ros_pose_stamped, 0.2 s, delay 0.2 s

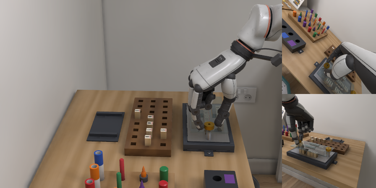R 343 -294 79, 1 -1 -100, 99 -10 2, 16, tips 18 40 177, 25 92 179, 10 64 102, -14 58 91, -30 57 82. Base. Camera 781 586 642, -25 -86 -44, -96 28 -2
pose: {position: {x: 0.3427, y: -0.2939, z: 0.0785}, orientation: {x: 0.743, y: 0.669, z: 0.003, w: 0.008}}
gripper: {position: 0.0164}
thumb: {thumb_x: 0.0182, thumb_y: 0.0404, thumb_z: 0.1771}
index: {index_x: 0.0249, index_y: 0.0923, index_z: 0.1792}
middle: {middle_x: 0.0096, middle_y: 0.0637, middle_z: 0.1019}
ring: {ring_x: -0.0140, ring_y: 0.0578, ring_z: 0.0907}
little: {little_x: -0.0302, little_y: 0.0570, little_z: 0.0817}
base: {forward: 0.0000, left: 0.0000, turn_left: 0.000}

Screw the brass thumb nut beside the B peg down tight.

pose: {position: {x: 0.3429, y: -0.2939, z: 0.0785}, orientation: {x: 0.743, y: 0.669, z: 0.003, w: 0.008}}
gripper: {position: 0.0000}
thumb: {thumb_x: 0.0033, thumb_y: 0.0531, thumb_z: 0.1766}
index: {index_x: 0.0392, index_y: 0.0807, index_z: 0.1782}
middle: {middle_x: 0.0096, middle_y: 0.0636, middle_z: 0.1015}
ring: {ring_x: -0.0142, ring_y: 0.0582, ring_z: 0.0904}
little: {little_x: -0.0297, little_y: 0.0571, little_z: 0.0818}
base: {forward: 0.0001, left: 0.0000, turn_left: 0.000}
